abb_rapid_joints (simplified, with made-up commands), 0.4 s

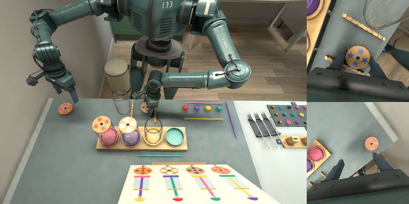R joints 71 57 -66 105 73 -95 59, 483 -291 164, 17 -4 -98, -26 -97 0, 86. L joints 78 30 -103 113 -112 68 -153, 375 43 31, 8 -15 -98, -88 -48 0, 69. Torso joints 416. Base. Camera 770 156 726, -52 -11 -84, -24 97 2
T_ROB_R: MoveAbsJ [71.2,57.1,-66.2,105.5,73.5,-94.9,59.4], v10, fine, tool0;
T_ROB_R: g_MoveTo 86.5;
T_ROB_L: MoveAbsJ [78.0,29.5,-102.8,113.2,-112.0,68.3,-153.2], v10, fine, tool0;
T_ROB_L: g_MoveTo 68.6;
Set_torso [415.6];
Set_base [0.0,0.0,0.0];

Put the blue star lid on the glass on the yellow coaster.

T_ROB_L: MoveAbsJ [80.7,30.2,-100.8,115.3,-108.7,70.7,-153.0], v30, fine, tool0;
T_ROB_L: g_MoveTo 57.2;
